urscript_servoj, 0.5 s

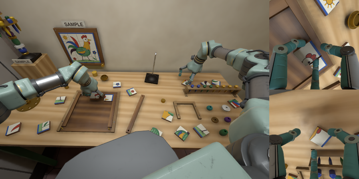R joints 89 64 -106 55 -98 82 -66, 522 -592 49, 13 8 -99, -85 -50 -16, 77, tips 0 -47 147, 40 23 147, -40 23 147. L joints 83 19 -95 84 -134 81 24, 614 36 53, 32 -13 -94, 87 -35 34, 49, tips 0 27 144, 33 -13 146, -33 -13 146. Torso joints 296. Base. Head -21 47. Camera 101 -31 571, 63 -24 -73, -36 -93 0
servoj([1.5498, 1.1228, -1.8426, 0.9671, -1.7101, 1.4260, -1.1510]) # right
rq_move(116) # right
set_thumb([0.000, -0.047, 0.147]) # right
set_index([0.040, 0.023, 0.147]) # right
set_middle([-0.040, 0.023, 0.147]) # right
servoj([1.4531, 0.3286, -1.6532, 1.4604, -2.3316, 1.4083, 0.4245]) # left
rq_move(167) # left
set_thumb([0.000, 0.027, 0.144]) # left
set_index([0.033, -0.013, 0.146]) # left
set_middle([-0.033, -0.013, 0.146]) # left
set_torso([0.296])
set_base([0.000, 0.000, 0.0000])
set_head([-0.3675, 0.8196])

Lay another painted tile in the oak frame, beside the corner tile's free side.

servoj([1.4816, 1.0974, -1.8247, 0.9352, -1.6772, 1.3686, -1.1437]) # right
rq_move(117) # right
set_index([0.040, 0.024, 0.147]) # right
servoj([1.4176, 0.3338, -1.6534, 1.4585, -2.3466, 1.3694, 0.4248]) # left
rq_move(194) # left
set_thumb([0.000, 0.026, 0.143]) # left
set_index([0.017, -0.010, 0.141]) # left
set_middle([-0.018, -0.010, 0.142]) # left
set_base([0.000, 0.000, 0.0001])
